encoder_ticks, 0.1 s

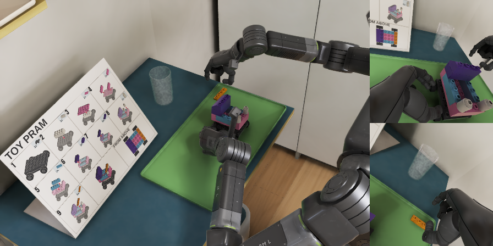R joints 57 34 -45 99 35 -84 39, 580 -179 71, 4 0 -100, 100 6 4, 25, tips 18 29 106, 14 94 125, 6 44 74, -10 40 66, -21 39 60. L joints 42 35 -57 119 25 -58 102, 466 -3 41, 9 -77 -64, -97 -20 11, 45, tips 16 -17 124, 24 -76 125, 7 -77 125, -10 -40 66, -21 -39 59. Torso joints 265. Base. Camera -26 767 1034, 44 -54 -71, -82 -57 -8
2700,2432,1535,3169,2452,1097,2493,25,18,29,106,14,94,125,6,44,74,-10,40,66,-21,39,60,2530,2445,1398,3401,2330,1384,3213,45,16,-17,124,24,-76,125,7,-77,125,-10,-40,66,-21,-39,59,265,0,0,2048

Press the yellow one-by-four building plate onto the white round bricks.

2665,2424,1523,3145,2402,1133,2520,24,18,29,106,15,94,125,6,44,74,-10,40,66,-22,39,60,2527,2443,1396,3399,2321,1384,3213,43,9,-18,124,24,-77,125,7,-77,125,-10,-40,65,-21,-39,59,265,0,0,2048
